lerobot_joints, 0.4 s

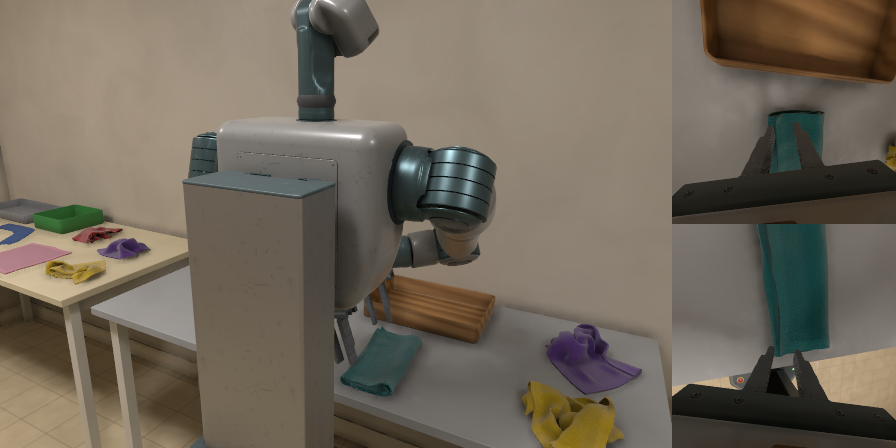R joints 62 -7 -111 108 -113 100 -47, 294 59 866, 1 -31 -95, -19 -93 31, 36. L joints 74 30 -109 101 -105 50 -94, 533 61 866, -2 -30 -95, 20 -93 29, 34. Torso joints 860. Base. Camera -666 -417 1532, 85 45 -28, 47 -88 1
{"right_j1.pos": 61.9, "right_j2.pos": -6.6, "right_j3.pos": -110.9, "right_j4.pos": 108.0, "right_j5.pos": -113.3, "right_j6.pos": 99.9, "right_j7.pos": -47.3, "right_grip.pos": 28, "left_j1.pos": 73.9, "left_j2.pos": 30.3, "left_j3.pos": -109.4, "left_j4.pos": 101.2, "left_j5.pos": -104.7, "left_j6.pos": 49.8, "left_j7.pos": -93.9, "left_grip.pos": 27, "t1.pos": 860.0, "forward.pos": 0.0, "left.pos": 0.0, "turn_left.pos": 0.0}

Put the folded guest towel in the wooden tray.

{"right_j1.pos": 63.4, "right_j2.pos": -3.7, "right_j3.pos": -112.2, "right_j4.pos": 113.5, "right_j5.pos": -116.5, "right_j6.pos": 97.1, "right_j7.pos": -30.1, "right_grip.pos": 32, "left_j1.pos": 73.9, "left_j2.pos": 27.4, "left_j3.pos": -108.0, "left_j4.pos": 99.4, "left_j5.pos": -103.4, "left_j6.pos": 54.7, "left_j7.pos": -77.2, "left_grip.pos": 30, "t1.pos": 860.1, "forward.pos": -0.1, "left.pos": 0.2, "turn_left.pos": 0.0}
